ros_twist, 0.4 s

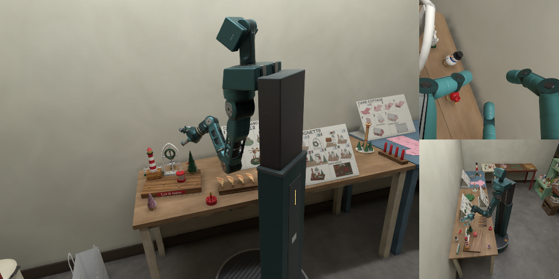R 571 -105 245, 89 -20 -41, -1 -91 42, 58, tips 0 -37 152, 33 19 152, -33 19 152. Base. Camera -535 863 783, 64 -68 -36, -75 -65 -10

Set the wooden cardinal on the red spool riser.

twist: {linear: {x: 0.057, y: -0.103, z: -0.196}, angular: {x: 0.12, y: 0.82, z: -0.02}}
gripper: {position: 0.058}
thumb: {thumb_x: 0.000, thumb_y: 0.000, thumb_z: 0.000}
index: {index_x: 0.000, index_y: 0.000, index_z: 0.000}
middle: {middle_x: 0.000, middle_y: 0.000, middle_z: 0.000}
cmd_vel: {linear: {x: 0.000, y: 0.000}, angular: {z: 0.000}}
